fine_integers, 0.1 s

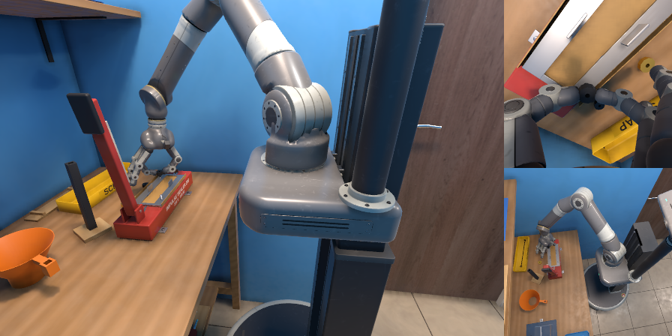R 532 -252 85, 9 8 -99, 76 64 12, 19, tips 0 -23 157, 30 94 176, 0 19 160, -30 95 177. Base. Camera 85 561 511, 11 -90 -43, -99 -12 -1
53172,-25226,8504,13002,27978,1731,1871,0,-2282,15743,3034,9435,17624,0,1919,15959,-3034,9494,17660,0,0,0

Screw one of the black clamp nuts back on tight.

53179,-25131,8024,12995,27975,1730,419,0,-1712,15508,3034,9424,17633,0,993,15543,-3034,9507,17596,-4,-2,-1
